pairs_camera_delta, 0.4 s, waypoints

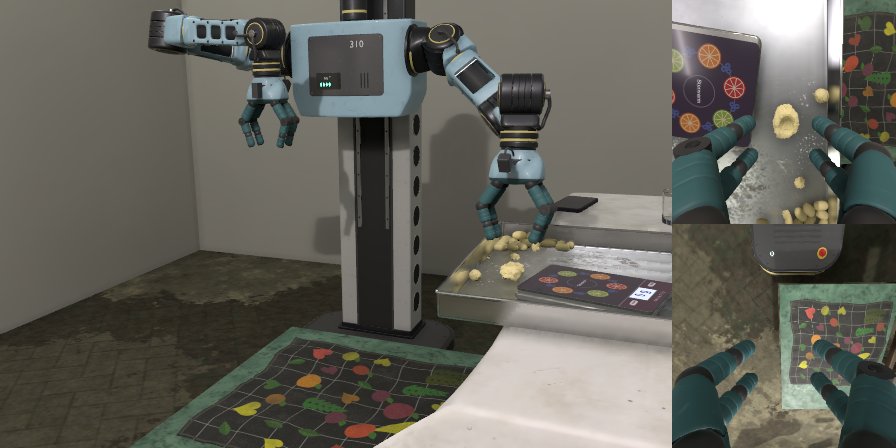R -143 -182 1465, 3 97 22, 91 7 -41, 54, tips 19 -35 131, 19 35 131, -19 35 131, -19 -35 131. L 290 13 1100, -2 99 10, -87 -7 49, 52, tips 19 34 131, 19 -35 131, -19 -35 131, -19 34 131. Camera 619, -3 -97 -23

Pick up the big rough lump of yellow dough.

R: position x=-37 y=+81 z=+73 rotation rx=+0.2 ry=+0.0 rz=+0.0 grip=-7 thumb thumb_x=+0 thumb_y=+2 thumb_z=+0 index index_x=+0 index_y=-4 index_z=+0 middle middle_x=+0 middle_y=-4 middle_z=+0 ring ring_x=+0 ring_y=+4 ring_z=+0 | L: position x=-3 y=+36 z=+7 rotation rx=+4.0 ry=+2.5 rz=-2.4 grip=-25 thumb thumb_x=+0 thumb_y=-10 thumb_z=-2 index index_x=+0 index_y=+12 index_z=-2 middle middle_x=+0 middle_y=+12 middle_z=-2 ring ring_x=+0 ring_y=-12 ring_z=-2
